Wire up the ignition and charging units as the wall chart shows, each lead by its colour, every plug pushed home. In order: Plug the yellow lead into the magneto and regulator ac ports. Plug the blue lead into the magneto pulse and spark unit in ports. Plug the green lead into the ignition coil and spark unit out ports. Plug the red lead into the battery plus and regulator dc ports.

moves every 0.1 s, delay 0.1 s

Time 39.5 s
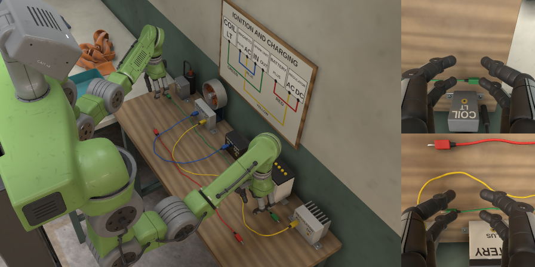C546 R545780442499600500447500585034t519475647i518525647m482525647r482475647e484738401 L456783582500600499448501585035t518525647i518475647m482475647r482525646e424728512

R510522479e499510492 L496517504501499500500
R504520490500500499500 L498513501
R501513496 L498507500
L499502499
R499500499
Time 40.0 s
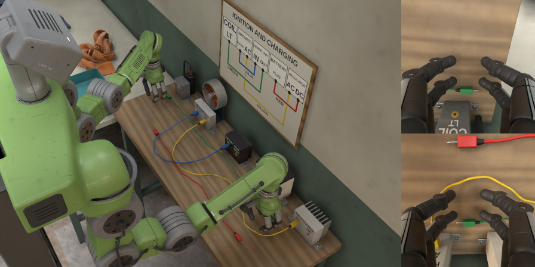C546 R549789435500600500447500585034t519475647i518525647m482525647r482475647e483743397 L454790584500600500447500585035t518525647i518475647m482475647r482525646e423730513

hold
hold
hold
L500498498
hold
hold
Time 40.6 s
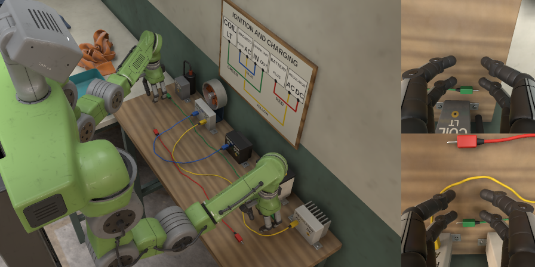C546 R549790435500600500447500585034t519475647i518525647m482525647r482475647e483743397 L454790584500600500447500585035t518525647i518475647m482475647r482525646e423730513

hold
R507500508500500499500t500502500i500499500m500499500r500501500 L507499500501500499500t500498500i500501500m500501500r500499500
R514501518501500498500t500508498i500489497m500489497r500511497 L516500501t500492498i500512497m500512497r500489497
R519502525502500497500t500503500i500497500m500497500r500502500 L523501503501500498500t500498500i500502500m500503500r500498500
R521505525502501497500t500505498i500493498m500493498r500506498 L526502504501500497500t500495499i500507498m500507498r500493499
R515511518502500497500t500499501i500502501m500502501r500499501 L525504504502500497500t500486495i500518493m500518493r500482493
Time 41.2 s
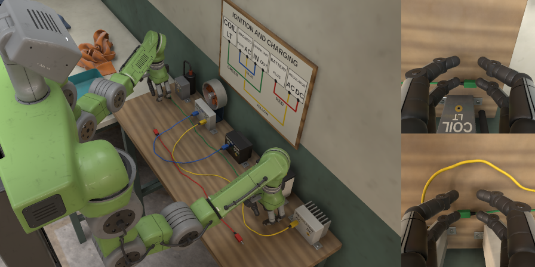C546 R554790442502600501447500585023t519480646i518519645m482519645r482480645e488743401 L460790585501600501447500585023t518520646i518481645m482481645r482519645e425730514

R507514508r500499501 L521506502t500497499i500504499m500504499r500496499
R501510501 L513509500t500505502i500493503m500493503r500506503
L504510499501500499500r500512505
R495501496 L497507496
R490501493 L492502494
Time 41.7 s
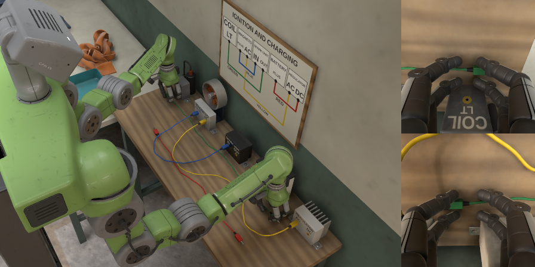C546 R558795447504600502447500585024t519480647i518520646m482521646r482479646e491744404 L469795587504600502447500585022t518520646i518482646m482482646r482518646e430730517

R486501490t500499500 L487500491r500501500
R483501489i500501501 L484501489
R483501489 L484501489i500498501
R485500490 L485499490t501501500
R491492493498501503500i500502501 L491491494498500502500
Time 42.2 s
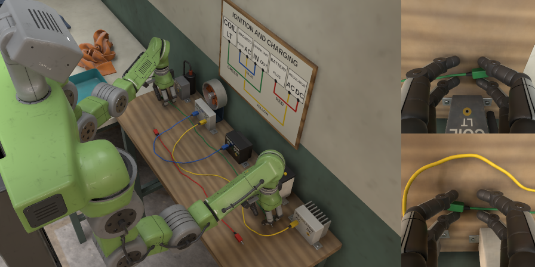C546 R551795443505600503447500585025t518479647i518520646m482521646r482479647e485747400 L464795583504600503447500585024t518521646i518480646m482479647r482521647e425734512

R498484497497504505500 L498483498497497504500i500498500
R501486500498522504500i500501500 L501485500498479503500i500500499
R501494500499541502500i500499499 L501494499499459502500t499499500
R500498499500551500500 L499498499499449501500i500501500
R499499498500553500500e502504501 L499498499500447500500e501503502
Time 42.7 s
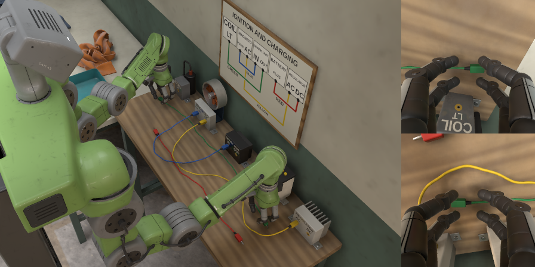C546 R549790442500600499476501597027t518479647i518522647m482521646r482479647e486745401 L462790582500600501424500565026t519521646i518479646m482479647r482521647e426733512

R498499498500553500500 L499499498500446499500
R499499498501553500500 L499499498500446499500
R500500499501553500500 L499499499500447500500
R500500499500550500500 L500499499500451500500
R500499499500531500500 L500500499500469500500
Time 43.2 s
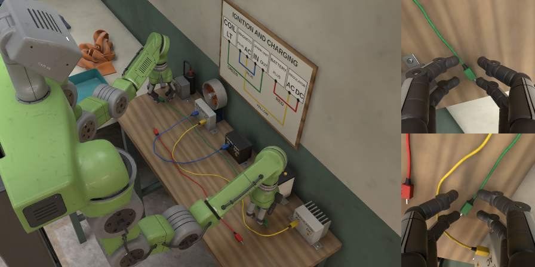C546 R549790442500600500567500574026t518479647i518521646m482521646r482479647e487748401 L461790582500600500404500473025t518521646i518479647m482479647r482521647e426736513

R500499499500511500500 L499499499500488500500
hold
hold
hold
hold
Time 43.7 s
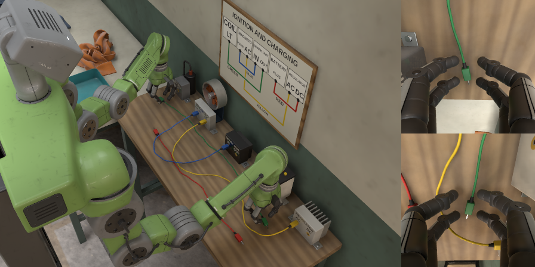C546 R549790442500600500585500553026t518479647i518521646m482521646r482479647e487749401 L461790582500600500415500447025t518521646i518479647m482479647r482521647e426737513

R501503500500506500500 L502502499500495500500
R502505501500512500500 L503504499500489500500
R502506501500514500500 L503506499500487500500
R501507500500513499500 L502506499500488499500
R500509499500510499500 L501508499500491499500
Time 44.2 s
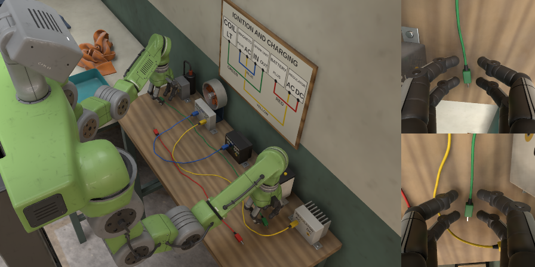C546 R550792443500600499591500541026t518479647i518521646m482521646r482479647e488750402 L462792582500600500423500437025t518520646i518479647m482479647r482521647e427738513

R500509499501506500500 L500508499501495500500
R500505499 L500505498501498500500
hold
hold
hold
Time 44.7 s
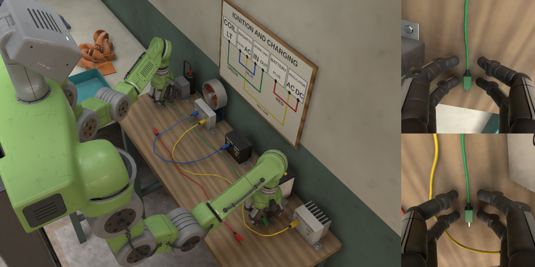C546 R551795443500600500595500531026t518479647i518520646m482521646r482479646e488752402 L463795582500600501429501430025t518520646i518479647m482479647r482520646e427739513

Rt500505500i500496500m500496500r500504500 Lt500495500i500505500m500505500r500495500
hold
Rt500505500i500496500m500496500r500505500 Lt500495500i500505500m500505500
Rt500505500i500496500m500496500r500504500 Lt500495500i500505500m500505500r500495500
Rt500505500i500496500m500496500r500504500 Lt500495500i500505500m500505500r500495500
Rt500505500i500496500m500496500r500504500 Lt500495500i500505500m500505500r500495500
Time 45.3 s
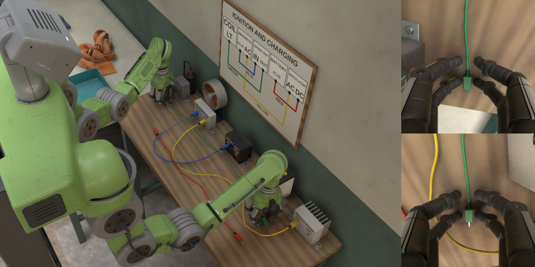C546 R551795443500600500595500531016t518484647i518516646m482517646r482483646e488752402 L463795582500600501429501430014t518514646i518485647m482484647r482515646e427739513

Rt500505500i500496500m500496500r500504500 Lt500495500i500505500m500506500r500498500
Rt500505500i500496500m500495500r500504500 Lt500495500i500505500m500501500r500501500
Rt500505500i500496500m500501500r500499500 Lt500495500i500505500
Rt500505500i500496500m500501500 Li500505500m500500499
R499502499500500500500t500505500i500495500 Lt500490495i500516492m500519492r500482493
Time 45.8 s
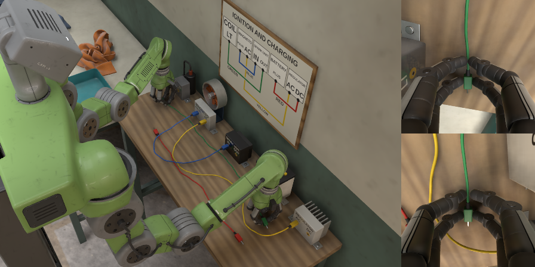C546 R551795443500600500595500531002t518492647i518510646m482514647r482486647e488752402 L463795582500600501429501430000t518507647i518492647m482486647r482514647e427739513

Rt500505500i500495500 Lt501479488i500530481m500534482r500467483
Rt500506500i500494500 Lt501472481i500540470m500543472r500458472
Rt500506499i500493499 Li500537471
Ri500492499 Lt500475483i500537472m500541472
Rt500510495i500487494m500490497r500510497
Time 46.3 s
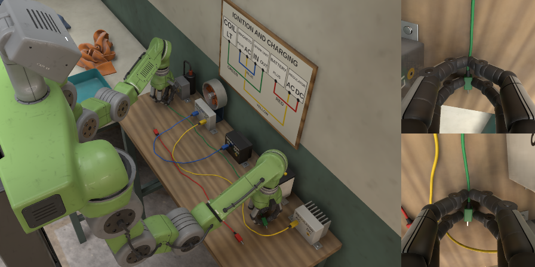C546 R551795443500600500595499531000t518495649i518508648m482515647r482485647e488752402 L463795582500600501429501430000t518503645i518495646m482489646r482512646e427739513

Rt500521488i500472483m500474487r500525488
Rt500531479i500460470m500462476r500537477
R499501498t500533477i500457467m500461473r500539474 L500498500
R499496498m500462474 L500493500
R498488498499496500500t500530480 L499486499500504500500
